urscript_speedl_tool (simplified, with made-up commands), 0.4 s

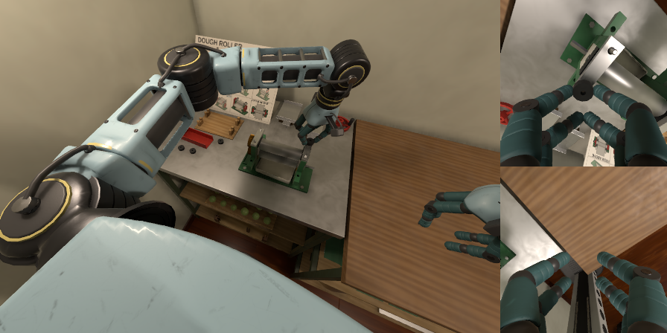R 384 342 81, 0 100 0, 52 0 -86, 32, tips 19 -24 131, 19 24 131, -19 24 131, -19 -25 131. L 182 382 372, -3 99 12, -98 0 -22, 22, tips 19 18 131, 19 -20 132, -19 -7 128, -19 7 128. Base. Head 29 56. Camera 557, 0 83 56, 100 0 0

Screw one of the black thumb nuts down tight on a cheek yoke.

right: speedl(in_tool([0.000, 0.000, 0.000, 0.00, 0.00, 0.00]), a=5)
right: rq_move(182)
right: set_thumb([0.000, 0.000, 0.000])
right: set_index([0.000, 0.000, 0.000])
right: set_middle([0.000, 0.000, 0.000])
right: set_ring([0.000, 0.000, 0.000])
left: speedl(in_tool([0.001, 0.008, -0.004, -0.07, 0.00, -0.52]), a=5)
left: rq_move(182)
left: set_thumb([0.000, 0.014, 0.000])
left: set_index([0.000, -0.011, 0.001])
left: set_middle([0.000, -0.031, 0.008])
left: set_ring([0.000, 0.031, 0.008])
set_base([0.000, 0.000, 0.000])
set_head([0.00, 0.00])
